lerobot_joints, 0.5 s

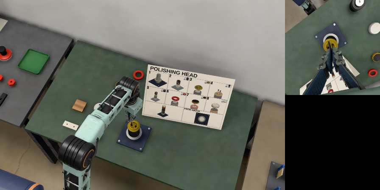R joints 7 13 -9 100 2 68 11, 465 -108 221, 0 0 -100, 45 89 0, 3. Torso joints 304. Base. Camera -153 -289 1614, 47 10 -88, 20 -98 0
{"j1.pos": 6.5, "j2.pos": 12.9, "j3.pos": -8.6, "j4.pos": 99.7, "j5.pos": 1.9, "j6.pos": 67.8, "j7.pos": 11.3, "grip.pos": 2, "t1.pos": 303.9, "forward.pos": 0.0, "left.pos": 0.0, "turn_left.pos": 0.0}

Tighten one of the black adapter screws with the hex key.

{"j1.pos": 0.0, "j2.pos": 13.6, "j3.pos": -16.1, "j4.pos": 99.3, "j5.pos": 3.9, "j6.pos": 68.1, "j7.pos": 72.3, "grip.pos": 0, "t1.pos": 303.8, "forward.pos": 0.0, "left.pos": 0.0, "turn_left.pos": 0.0}
